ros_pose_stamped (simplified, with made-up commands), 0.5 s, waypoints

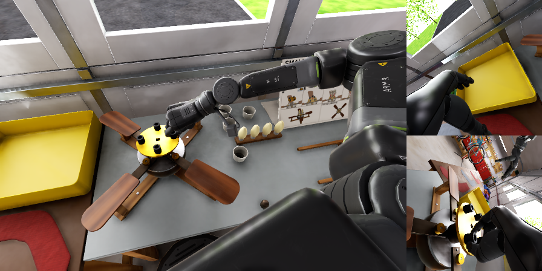R 422 -121 187, 37 25 -89, -2 96 26, 5, tips 14 33 124, 16 62 125, 7 44 62, -10 43 56, -22 42 51. L 446 351 325, 0 0 -100, -100 0 0, 96, tips 15 12 123, 21 -106 124, 4 -106 125, -13 -107 122, -28 -104 102. Base. Head -28 52. Camera 60 -35 643, 54 -29 -79, -47 -88 0
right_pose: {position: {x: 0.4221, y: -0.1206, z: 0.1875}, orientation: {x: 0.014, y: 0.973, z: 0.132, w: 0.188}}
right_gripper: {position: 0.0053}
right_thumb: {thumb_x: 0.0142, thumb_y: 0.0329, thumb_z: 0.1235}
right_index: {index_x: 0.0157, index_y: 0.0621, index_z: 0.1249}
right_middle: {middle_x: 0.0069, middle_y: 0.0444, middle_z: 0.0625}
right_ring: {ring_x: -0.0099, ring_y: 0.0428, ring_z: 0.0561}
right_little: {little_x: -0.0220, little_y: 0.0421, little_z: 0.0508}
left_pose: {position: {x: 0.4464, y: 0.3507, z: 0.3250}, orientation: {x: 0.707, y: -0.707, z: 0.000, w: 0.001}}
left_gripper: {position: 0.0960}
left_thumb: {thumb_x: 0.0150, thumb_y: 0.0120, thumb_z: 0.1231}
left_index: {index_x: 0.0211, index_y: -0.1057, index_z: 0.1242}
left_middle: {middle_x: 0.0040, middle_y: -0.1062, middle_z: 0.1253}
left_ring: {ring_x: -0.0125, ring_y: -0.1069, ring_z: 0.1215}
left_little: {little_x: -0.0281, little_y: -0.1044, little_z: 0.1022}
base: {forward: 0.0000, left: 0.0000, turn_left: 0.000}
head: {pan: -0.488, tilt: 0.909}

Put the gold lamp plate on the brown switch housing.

right_pose: {position: {x: 0.4232, y: -0.1191, z: 0.1891}, orientation: {x: 0.004, y: 0.967, z: 0.131, w: 0.219}}
right_gripper: {position: 0.0000}
right_thumb: {thumb_x: 0.0201, thumb_y: 0.0672, thumb_z: 0.1073}
right_index: {index_x: 0.0227, index_y: 0.0272, index_z: 0.1059}
right_middle: {middle_x: 0.0069, middle_y: 0.0445, middle_z: 0.0625}
right_ring: {ring_x: -0.0100, ring_y: 0.0430, ring_z: 0.0561}
right_little: {little_x: -0.0216, little_y: 0.0421, little_z: 0.0507}
left_pose: {position: {x: 0.4464, y: 0.3509, z: 0.3249}, orientation: {x: 0.707, y: -0.707, z: 0.000, w: 0.001}}
base: {forward: 0.0002, left: 0.0000, turn_left: 0.000}
head: {pan: -0.486, tilt: 0.907}
